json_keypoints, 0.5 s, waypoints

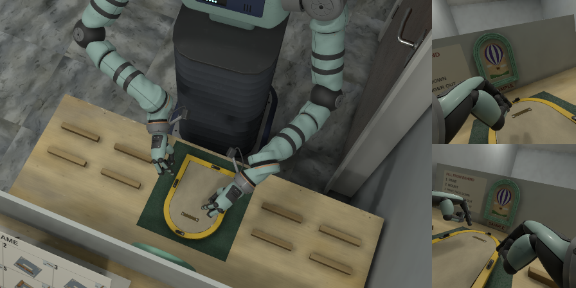R 499 -35 72, 39 53 -75, 92 -13 37, 0, tips 18 37 68, 14 40 105, 5 37 62. L 569 82 72, 26 -60 -75, -93 6 -37, 0, tips 18 -37 67, 14 -40 105, 5 -37 63. Base. Camera 992 182 1577, -37 -8 -92, -28 96 3
{"right": {"points": [452.9, -99.5, 162.2, 489.9, -34.1, 68.1, 508.3, -36.8, 75.6], "thumb": [18.1, 37.0, 67.8], "index": [14.4, 40.2, 104.6], "middle": [5.4, 36.9, 62.1]}, "left": {"points": [537.9, 153.8, 162.9, 560.2, 82.2, 68.6, 578.8, 80.9, 76.1], "thumb": [18.0, -37.1, 67.3], "index": [14.5, -40.0, 104.5], "middle": [5.0, -36.6, 62.8]}, "base": [0.0, 0.0, 0.000]}

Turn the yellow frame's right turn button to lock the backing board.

{"right": {"points": [452.2, -99.2, 124.2, 489.2, -34.6, 29.6, 507.6, -37.3, 37.1], "thumb": [18.1, 36.9, 67.7], "index": [14.1, 40.0, 104.2], "middle": [5.4, 36.9, 62.0]}, "left": {"points": [538.6, 155.6, 112.5, 561.6, 84.1, 18.3, 580.1, 82.8, 26.0], "thumb": [18.0, -37.0, 67.3], "index": [14.5, -40.5, 104.8], "middle": [5.0, -36.4, 62.9]}, "base": [-0.1, 0.0, 0.000]}
